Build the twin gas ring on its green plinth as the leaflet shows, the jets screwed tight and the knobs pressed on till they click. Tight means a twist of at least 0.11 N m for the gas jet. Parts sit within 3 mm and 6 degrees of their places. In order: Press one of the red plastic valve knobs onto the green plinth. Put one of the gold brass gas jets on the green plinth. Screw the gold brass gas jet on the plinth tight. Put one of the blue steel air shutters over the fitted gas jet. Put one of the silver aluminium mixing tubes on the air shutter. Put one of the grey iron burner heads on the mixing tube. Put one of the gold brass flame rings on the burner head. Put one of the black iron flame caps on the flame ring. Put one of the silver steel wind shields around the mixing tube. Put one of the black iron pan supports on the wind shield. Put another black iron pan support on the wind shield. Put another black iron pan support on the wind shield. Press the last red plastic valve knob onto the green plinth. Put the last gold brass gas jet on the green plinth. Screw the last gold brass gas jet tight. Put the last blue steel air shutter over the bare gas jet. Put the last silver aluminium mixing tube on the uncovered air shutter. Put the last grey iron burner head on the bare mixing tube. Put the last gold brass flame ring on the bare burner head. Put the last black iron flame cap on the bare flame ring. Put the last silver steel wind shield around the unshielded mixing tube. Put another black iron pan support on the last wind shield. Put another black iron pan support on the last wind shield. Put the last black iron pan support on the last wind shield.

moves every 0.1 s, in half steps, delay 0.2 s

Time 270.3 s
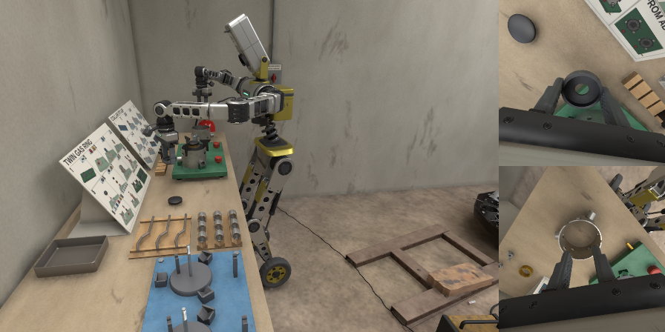C523 R434596684500600500590500456032e464556747 L419614526500600500438500578057e490559513

L480476602
L486480605
L493480606
L501478606
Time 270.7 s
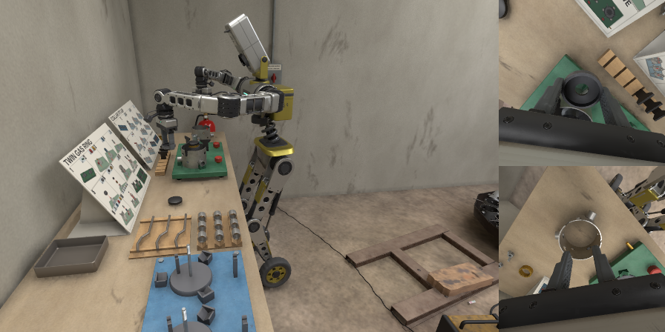C523 R434596684500600500590500456032e464556747 L414607547500600500439500579057e481556520

L509478604
L518480603
L525480601
L534480598
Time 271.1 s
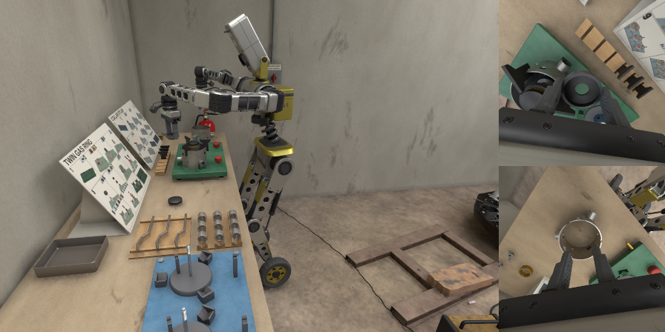C523 R434596684500600500590500456032e464556747 L414602570500600500439500579057e473554529

L539482598e478482537
L542488598e478484540
L542500595e477492544
L539520587e477504544
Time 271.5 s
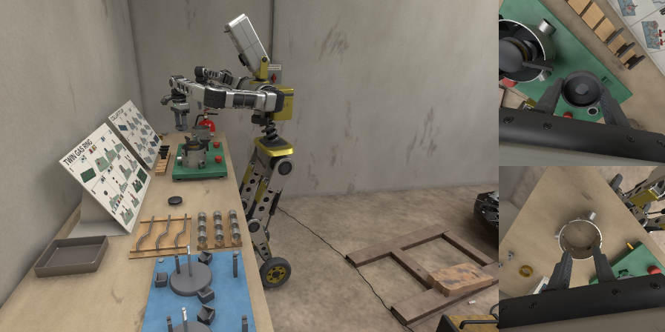C523 R434595684500600500590500456032e464556747 L421598592500600500439500579057e468551537

L533538573e480514539
L523548549e485522527
L512550525e491524516
L505542510501500499500
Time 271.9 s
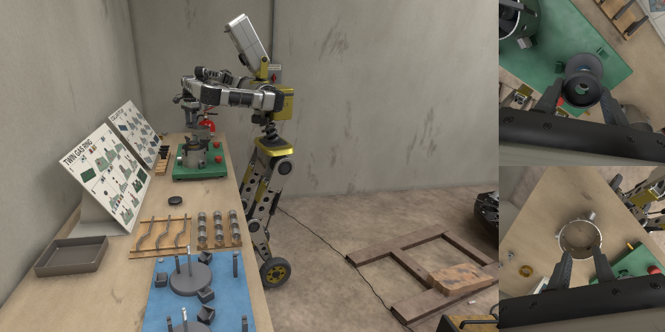C523 R434596684500600500590500456032e464556747 L430602610500600499439500579057e463551546

L502528504
L500512500
L500502500
hold
